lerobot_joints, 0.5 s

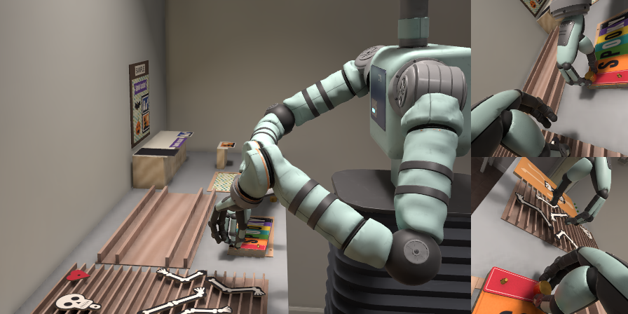R joints 63 19 -77 93 56 -61 51, 402 111 32, 0 1 -100, 52 86 1, 14, tips 13 26 104, 20 53 105, 5 52 105. L joints 9 35 -4 123 76 -96 18, 407 238 84, 1 0 -100, -78 62 -1, 32, tips 13 -17 104, 20 -62 105, 6 -62 105. Torso joints 282. Base. Camera 317 1202 505, 8 -97 -25, -100 -9 2
{"right_j1.pos": 62.7, "right_j2.pos": 19.5, "right_j3.pos": -76.9, "right_j4.pos": 93.3, "right_j5.pos": 55.6, "right_j6.pos": -60.6, "right_j7.pos": 50.7, "right_grip.pos": 17, "right_thumb_x.pos": 12.8, "right_thumb_y.pos": 26.2, "right_thumb_z.pos": 104.1, "right_index_x.pos": 19.8, "right_index_y.pos": 53.1, "right_index_z.pos": 104.9, "right_middle_x.pos": 4.9, "right_middle_y.pos": 52.4, "right_middle_z.pos": 104.6, "left_j1.pos": 8.7, "left_j2.pos": 34.9, "left_j3.pos": -4.3, "left_j4.pos": 122.8, "left_j5.pos": 76.3, "left_j6.pos": -96.3, "left_j7.pos": 18.4, "left_grip.pos": 40, "left_thumb_x.pos": 12.9, "left_thumb_y.pos": -17.0, "left_thumb_z.pos": 104.4, "left_index_x.pos": 19.7, "left_index_y.pos": -61.6, "left_index_z.pos": 105.2, "left_middle_x.pos": 5.5, "left_middle_y.pos": -62.2, "left_middle_z.pos": 105.3, "t1.pos": 282.1, "forward.pos": 0.0, "left.pos": 0.0, "turn_left.pos": 0.0}

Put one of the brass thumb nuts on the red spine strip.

{"right_j1.pos": 54.7, "right_j2.pos": 12.2, "right_j3.pos": -71.7, "right_j4.pos": 95.4, "right_j5.pos": 43.9, "right_j6.pos": -88.4, "right_j7.pos": 88.0, "right_grip.pos": 0, "right_thumb_x.pos": 14.7, "right_thumb_y.pos": 35.6, "right_thumb_z.pos": 102.2, "right_index_x.pos": 18.8, "right_index_y.pos": 47.3, "right_index_z.pos": 104.0, "right_middle_x.pos": 4.9, "right_middle_y.pos": 49.6, "right_middle_z.pos": 103.7, "left_j1.pos": 8.7, "left_j2.pos": 34.9, "left_j3.pos": -4.3, "left_j4.pos": 122.8, "left_j5.pos": 76.3, "left_j6.pos": -96.3, "left_j7.pos": 18.4, "left_grip.pos": 40, "left_thumb_x.pos": 12.9, "left_thumb_y.pos": -17.1, "left_thumb_z.pos": 104.5, "left_index_x.pos": 19.7, "left_index_y.pos": -61.6, "left_index_z.pos": 105.3, "left_middle_x.pos": 5.5, "left_middle_y.pos": -62.2, "left_middle_z.pos": 105.1, "t1.pos": 282.1, "forward.pos": -0.1, "left.pos": -0.1, "turn_left.pos": 0.0}
